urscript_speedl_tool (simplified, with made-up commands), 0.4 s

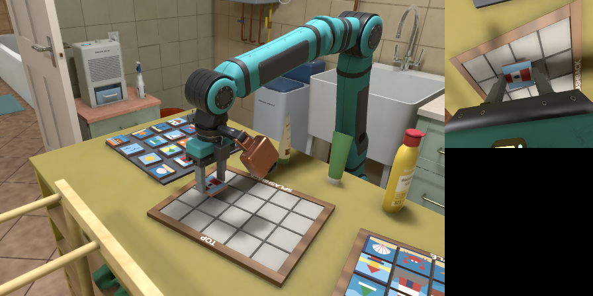R -23 455 684, 0 100 1, 69 -1 72, 54. Camera 507, 0 47 88, 100 -1 0

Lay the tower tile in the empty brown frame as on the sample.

speedl(in_tool([-0.030, -0.026, 0.013, 0.00, 0.00, -0.13]), a=5)
rq_move(152)
